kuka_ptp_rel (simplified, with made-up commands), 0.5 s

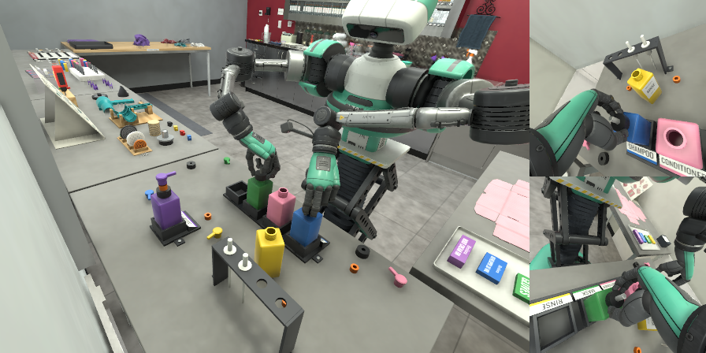R joints 97 39 -99 90 128 -77 -88, 432 -82 152, 0 0 -100, -66 75 0, 28, tips 15 26 124, 24 69 125, 6 69 125, -10 40 63, -21 39 57. L joints 109 34 -112 122 62 -95 128, 435 108 151, 0 1 -100, -78 -62 0, 28, tips 16 -26 124, 24 -69 125, 6 -69 125, -10 -40 64, -21 -39 57. Torso joints 269. Base. Camera 901 392 561, -61 -59 -53, -73 68 8

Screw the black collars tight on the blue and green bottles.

R: PTP_REL {A1 11.67, A2 13.34, A3 -14.50, A4 23.04, A5 -22.70, A6 35.00, A7 61.80}
R: GRIP(12.8)
R: SET_thumb({thumb_x 1.1, thumb_y 1.5, thumb_z -0.6})
R: SET_index({index_x 0.2, index_y -1.2, index_z -0.1})
R: SET_middle({middle_x 0.5, middle_y -1.4, middle_z -0.8})
R: SET_ring({ring_x 0.1, ring_y -0.2, ring_z -4.9})
R: SET_little({little_x -0.4, little_y 0.6, little_z -2.5})
L: PTP_REL {A1 4.91, A2 18.31, A3 -7.83, A4 6.22, A5 -8.18, A6 37.55, A7 -51.49}
L: GRIP(12.3)
L: SET_thumb({thumb_x -0.3, thumb_y -1.0, thumb_z 0.0})
L: SET_index({index_x -0.2, index_y 2.7, index_z -0.4})
L: SET_middle({middle_x 0.2, middle_y 2.4, middle_z -0.3})
L: SET_ring({ring_x 0.1, ring_y 0.1, ring_z -3.3})
L: SET_little({little_x -0.4, little_y -0.6, little_z -3.0})
SET_torso({t1 3.5})
